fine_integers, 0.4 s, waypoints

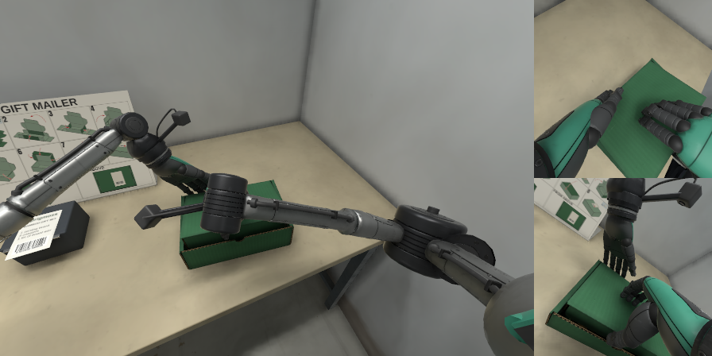R 419 29 117, 10 0 -100, 99 7 10, 66, tips 15 4 125, 21 85 126, 4 85 126, -13 83 123, -28 82 110. L 464 79 112, -70 -30 -65, -71 34 62, 29, tips 56 -104 74, 27 -143 97, 4 -154 102, -18 -145 98, -40 -123 85. Base. Head -10 38. Camera 118 -14 505, 72 -14 -68, -17 -99 1
41909,2866,11697,20903,22496,1022,6647,1483,388,12522,2060,8543,12648,372,8527,12554,-1261,8306,12299,-2824,8188,10959,46412,7907,11223,14276,-17946,-2825,2941,5566,-10407,7395,2693,-14323,9684,416,-15372,10181,-1787,-14453,9752,-3975,-12283,8541,0,0,0,-1734,6693

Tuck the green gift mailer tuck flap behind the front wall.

40970,2582,11127,21082,22899,368,9600,1486,-1428,12238,2067,10591,12435,373,10759,12550,-1264,10684,12170,-2833,10433,10249,46165,7776,11206,14119,-17983,-2905,2594,5620,-10379,7407,2852,-13678,10402,415,-15368,10145,-1784,-14465,9738,-3971,-12282,8542,2,15,0,-1745,6686
